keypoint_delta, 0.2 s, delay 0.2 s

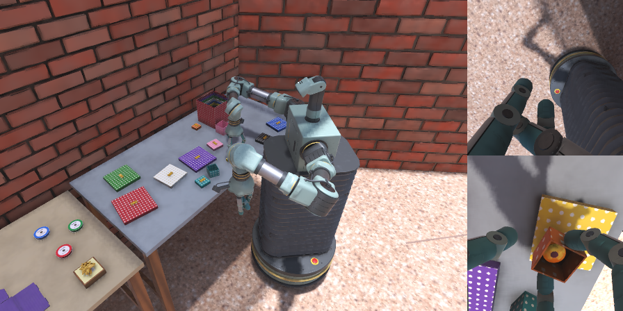R -4 1037 1318, 0 100 0, 52 0 -86, 49, tips 0 -38 147, 26 14 147, -25 15 147. L 21 851 731, 0 100 0, -76 0 66, 32, tips 0 -34 130, 16 -14 157, -15 -7 155. Base. Camera 1936, 0 64 77, 100 1 0

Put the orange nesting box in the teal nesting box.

R486498486508501488491501512i491499497m509499498 L499500500497501502504501496t500500500i500500500m500500500 B500500500
